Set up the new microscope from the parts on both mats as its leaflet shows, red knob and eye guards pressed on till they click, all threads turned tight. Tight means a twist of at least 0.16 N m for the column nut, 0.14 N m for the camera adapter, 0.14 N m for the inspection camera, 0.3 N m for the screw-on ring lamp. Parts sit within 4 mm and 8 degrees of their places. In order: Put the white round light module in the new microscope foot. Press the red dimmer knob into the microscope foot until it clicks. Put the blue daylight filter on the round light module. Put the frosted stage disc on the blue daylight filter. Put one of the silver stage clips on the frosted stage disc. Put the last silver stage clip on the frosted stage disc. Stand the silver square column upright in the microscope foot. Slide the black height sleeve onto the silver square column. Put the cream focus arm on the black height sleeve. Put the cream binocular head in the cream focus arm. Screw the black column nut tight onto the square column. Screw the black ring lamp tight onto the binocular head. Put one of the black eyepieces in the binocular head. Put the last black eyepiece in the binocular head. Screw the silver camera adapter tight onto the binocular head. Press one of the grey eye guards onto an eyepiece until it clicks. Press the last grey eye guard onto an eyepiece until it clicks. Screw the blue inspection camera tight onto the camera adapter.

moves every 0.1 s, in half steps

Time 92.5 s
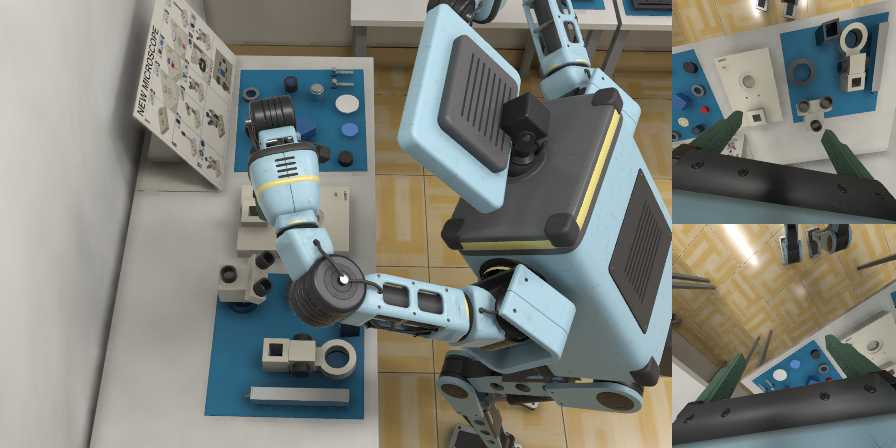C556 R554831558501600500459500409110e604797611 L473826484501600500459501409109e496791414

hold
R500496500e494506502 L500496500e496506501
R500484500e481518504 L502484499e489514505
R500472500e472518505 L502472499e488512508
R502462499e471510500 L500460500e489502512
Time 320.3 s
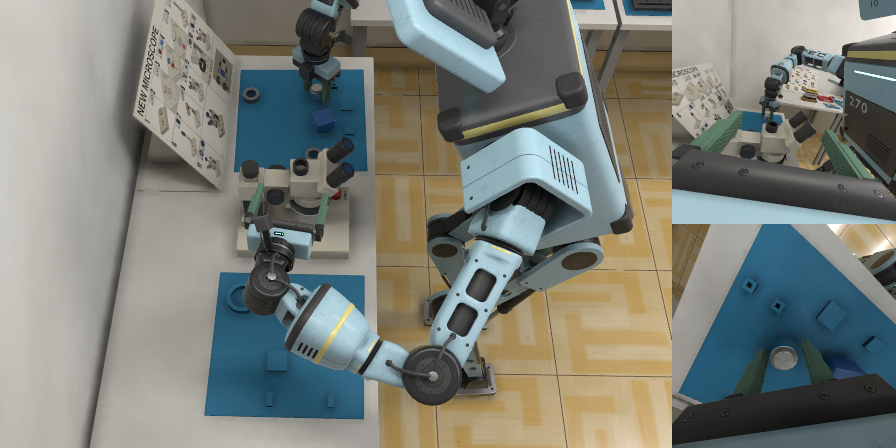C556 R489889604501600501576500435048e528790653 L481818480519508598598499481109e538827394

R499498498500500500460
R500500500500500500460
R500500500500500500460
R500500500500500500466
hold
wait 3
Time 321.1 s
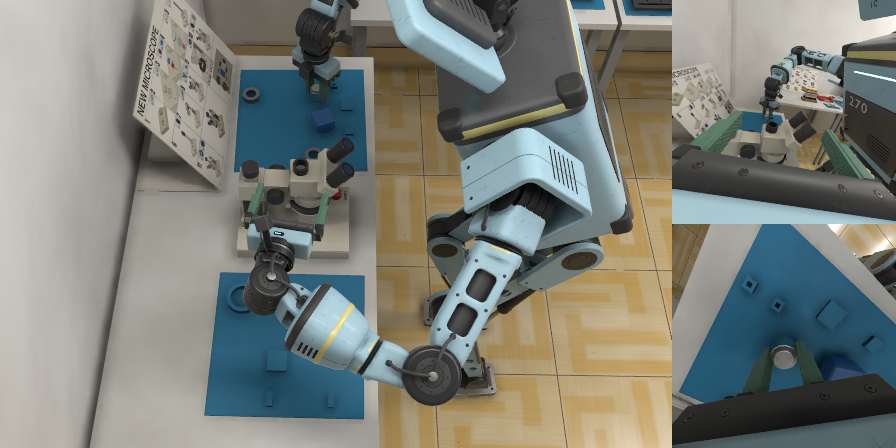C556 R489889604500600501576500435032e528790653 L481818480519508598598500481109e538827394

R499486498e511506509
R500468493e515506512
R499444474500498500500
R498426448500496500500
R498420429500494500500
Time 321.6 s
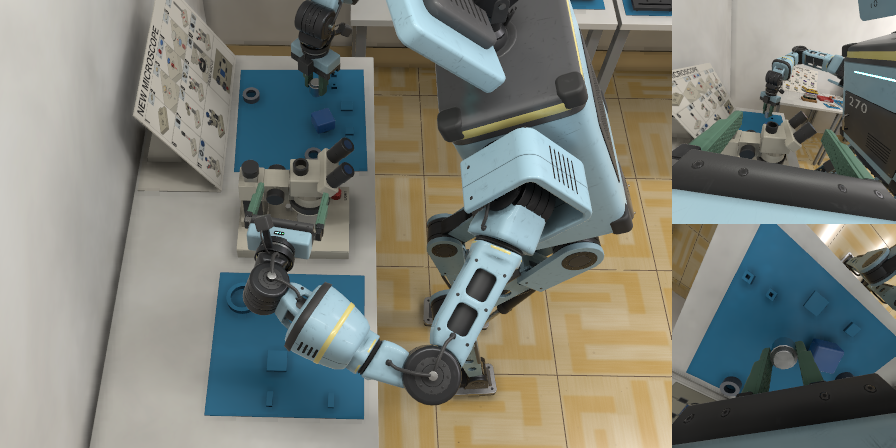C556 R488877598500600500577500436032e529787654 L481818480519508598598500481109e538827394

R497422417500494500500
R496424413500494500500e453456452
R497428410500492500500
R497430407500492500500
R496430406500492500500
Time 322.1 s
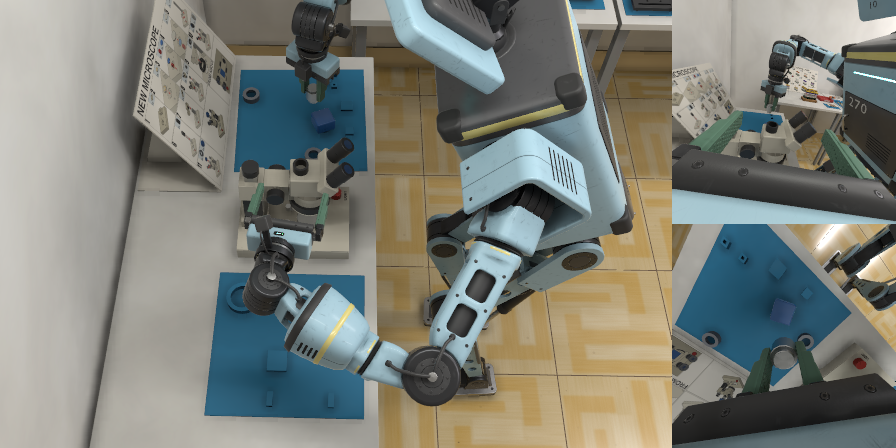C556 R487856574499600501581501441032e516777640 L481818480519508598598500481109e538827394

R495432404500492500500
R497436403500492500500e462458422
R496438401501492502500e465458417
R495438400499492503500e470464414
R496444401498492501500e476470415
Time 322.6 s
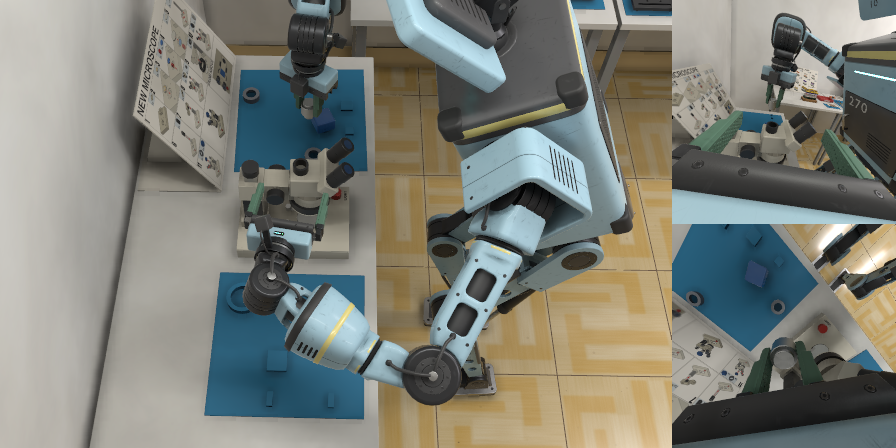C556 R485838547498600502585502448032e506766618 L481818480519508598598500481109e538827394

R495444400498492501500e481472411
R494448395501492502500e484478405
R496456394501492502500e487484400
R497472403499492503500e493490408
R495492419498492501500e496498423
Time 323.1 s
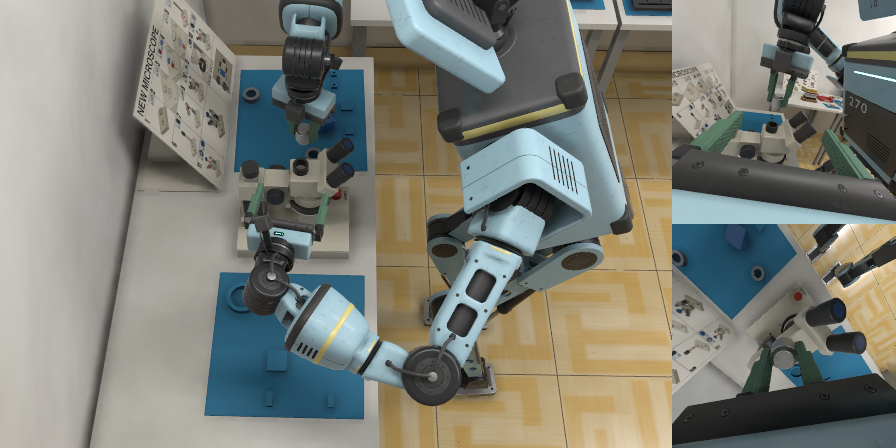C556 R483826519497600502589503454032e501760592 L481818480519508598598500481109e538827394

R495512450e495508450
R497522478e495512479
R499518496e495512493
R500506500
hold
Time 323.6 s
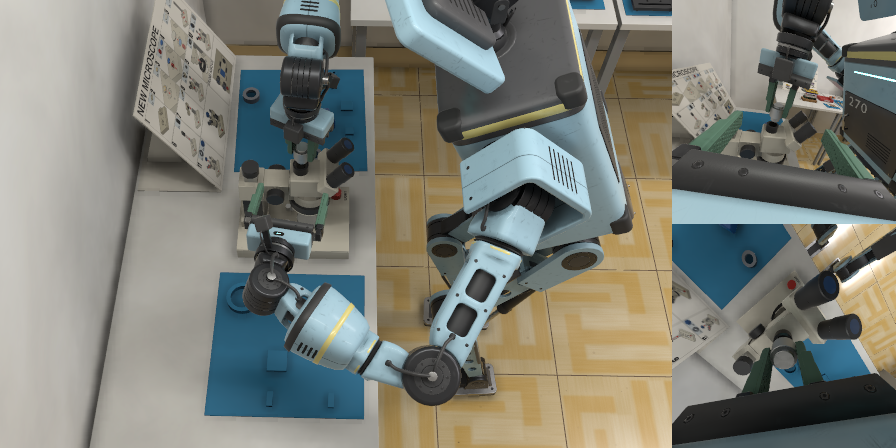C556 R482829512497600501590503456032e500763585 L481818480519508598598500481109e538827394

hold
hold
R497510499499500503500
R496518501
R497520499498500501500
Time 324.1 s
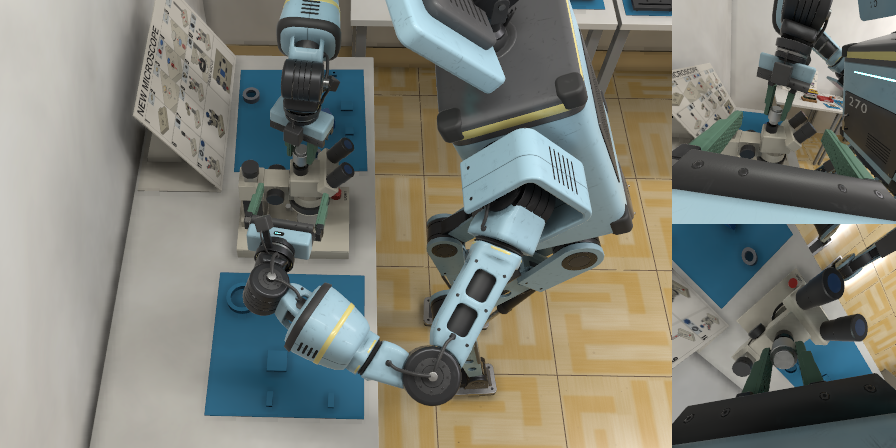C556 R482831511496600501590504456032e500763585 L481818480519508598598500481109e538827394

R497518499
R498516501
R500512500
R500506500
hold
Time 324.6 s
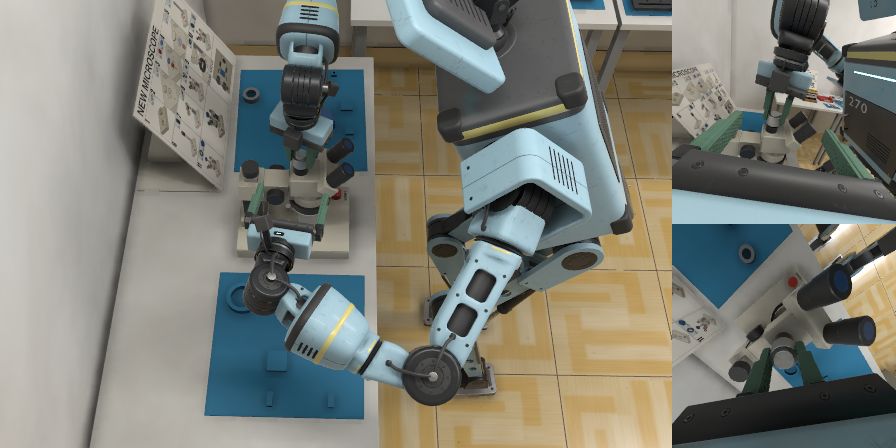C556 R482835511496600500590504456032e499765585 L481818480519508598598500481109e538827394

hold
R500502500498544501500
R500502500497590502500e508478494
R500500500496606501500
R500500500496606501500
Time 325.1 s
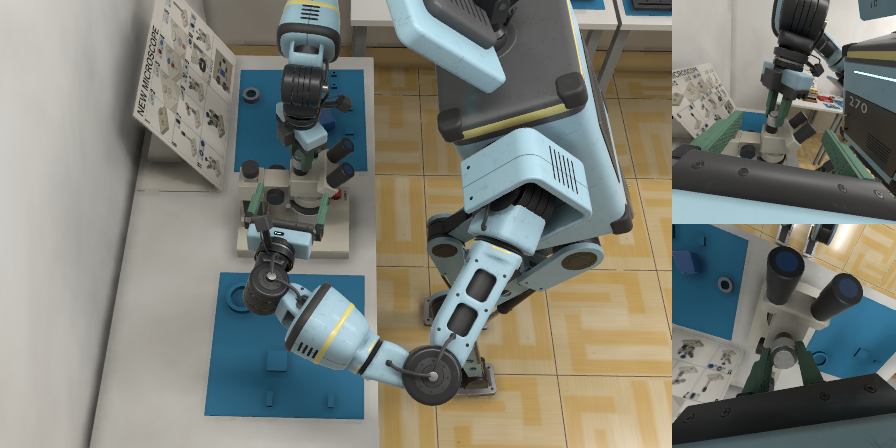C556 R482835511496600500545502411032e500762584 L481818480519508598598500481109e538827394

R500502500496604501500e510476490
R500502500496606501500
R500500500496606501500
R500500500494606502500e513474491
R500502500494606502500
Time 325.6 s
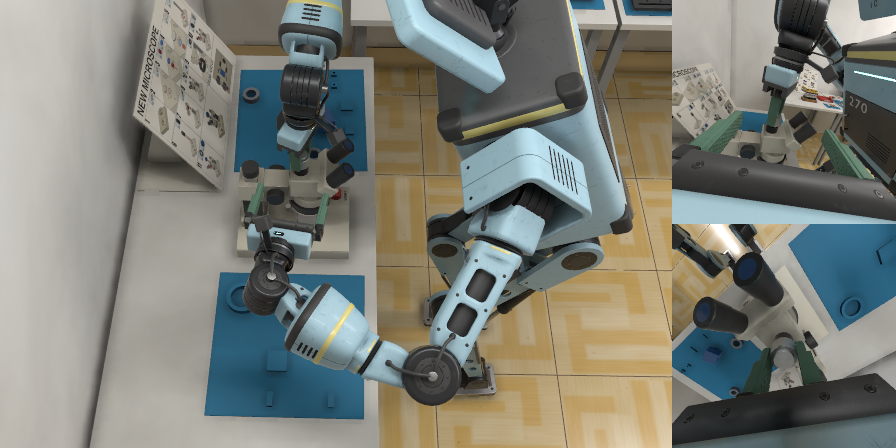C556 R482835512496600501448499414032e503756582 L481818480519508598598500481109e538827394

R500502500494606502500e515472487
R499500498494606502500
R499500498494606502500e519470482
R499502498494606502500
R499502498494606502500
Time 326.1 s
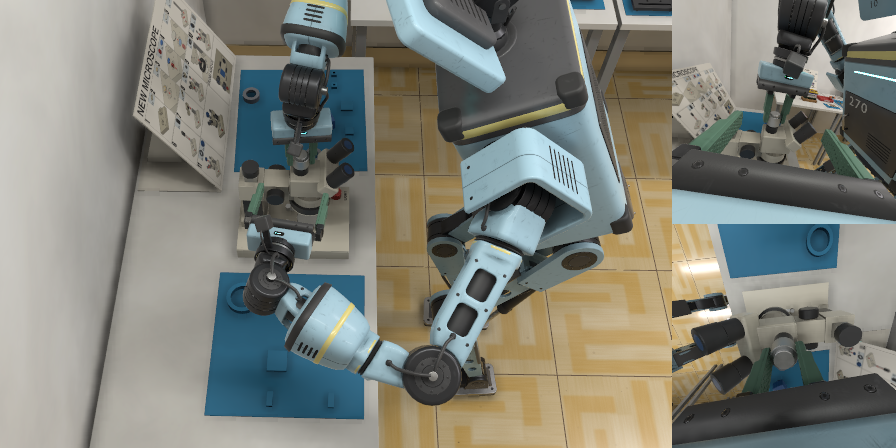C556 R482835512496600501400496499032e508749577 L481818480519508598598500481109e538827394

R499502498494606502500e526468478
R499502498495606503500
R499502498495604503500
R497502499494604502500
R497502499496604501500e516484482
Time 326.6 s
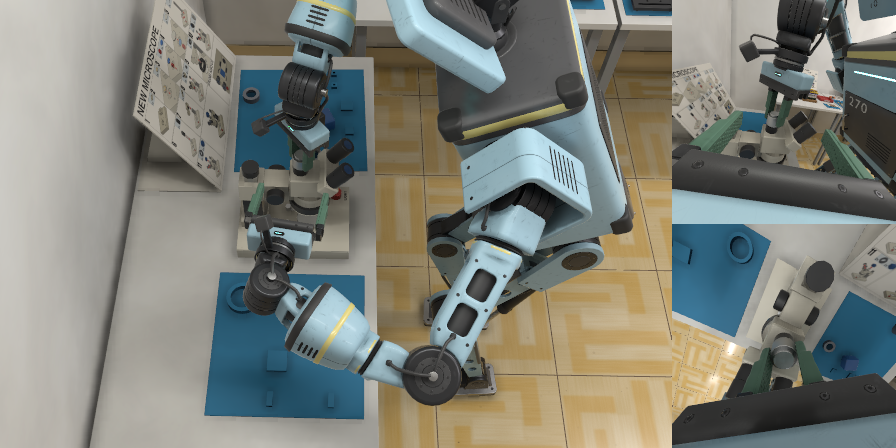C556 R482835511496600500447498584032e514741571 L481818480519508598598500481109e538827394

R497502499497602502500e505494494
R498502501496600501500e498502501
R498502501496602501500e500500500
R498502501496602501500e500502500
R498500501496600501500e498502501
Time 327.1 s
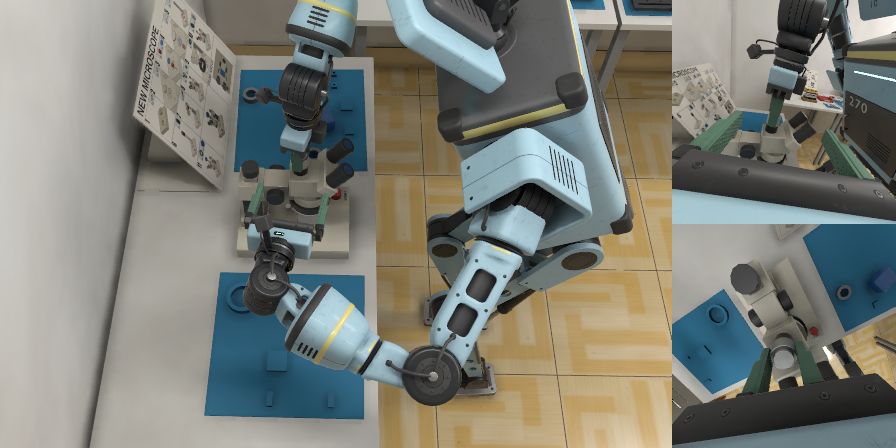C556 R482835512496600501548501587032e515741570 L481818480519508598598500481109e538827394

R498500501496600501500e498500501
R499502498494600502500e500498500
R499502498494602502500e507494493
R499500498494604502500
R499500498494578502500
